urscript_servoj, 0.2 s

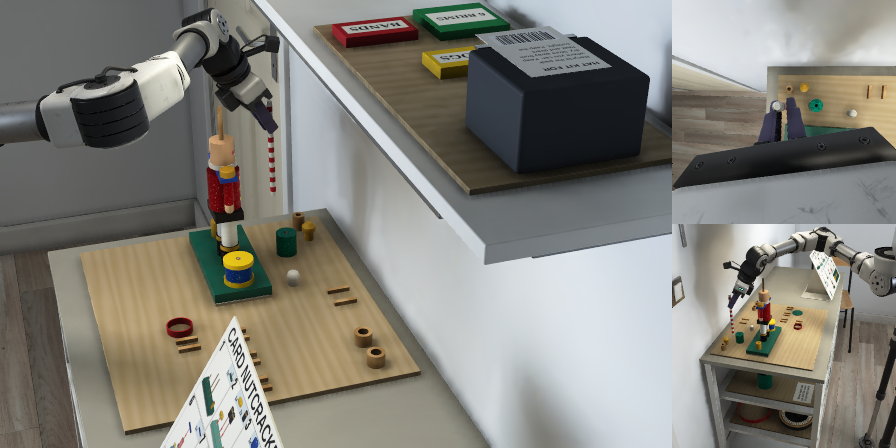R joints 44 102 -88 105 -102 69 53, 830 108 238, 49 11 -87, 22 -97 0, 9. Torso joints 678. Base. Camera 351 -1685 1044, 28 83 -48, 95 -32 -1
servoj([0.7623, 1.7821, -1.5432, 1.8365, -1.7742, 1.2061, 0.9328])
rq_move(233)
set_torso([0.678])
set_base([0.000, 0.000, 0.0000])

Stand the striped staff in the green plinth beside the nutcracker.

servoj([0.7472, 1.8165, -1.5538, 1.8825, -1.8097, 1.2746, 1.1574])
rq_move(236)
